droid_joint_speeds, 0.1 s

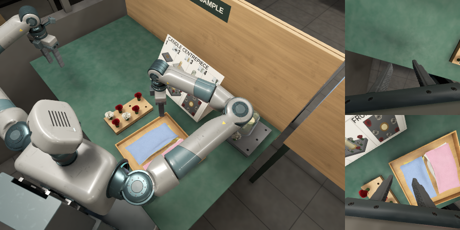R joints 101 35 -84 121 -76 96 -29, 480 -126 168, 0 -1 -100, -89 -45 1, 60. L joints 108 72 -82 107 -77 112 -142, 487 472 238, 0 0 -100, 0 -100 0, 61. Torso joints 595. Base. Camera -76 -408 1078, 50 20 -84, 39 -92 1

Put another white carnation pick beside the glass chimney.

[0.02, -0.41, 0.00, 0.13, 0.02, -0.13, 0.71, 0.53, 0.00, 0.00, 0.00, 0.00, 0.00, 0.00, 0.00, 0.52, 0.000, 0.000, 0.000, 0.00]
